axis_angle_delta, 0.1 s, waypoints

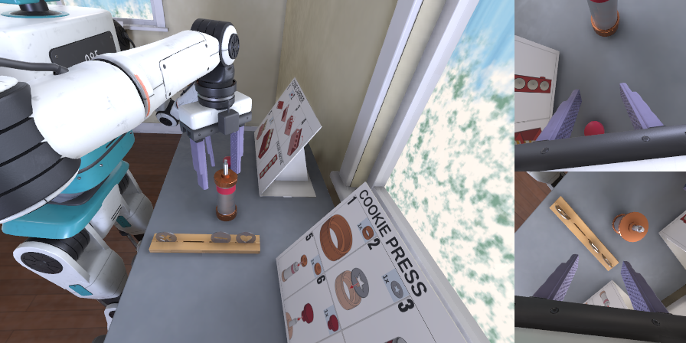R 422 -109 1027, 0 1 -100, 71 70 1, 75. L 392 147 880, 18 -33 -93, -94 -33 -6, 68. Base. Camera 500 -526 1368, 1 79 -61, 100 4 6

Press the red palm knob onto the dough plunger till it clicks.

right position: 0.0 -9.3 -0.6; rotation: -0.49 0.38 0.79 0.6
left position: 0.3 7.8 -0.9; rotation: 0.88 0.41 -0.24 22.0
base: 0.0 0.0 0.0
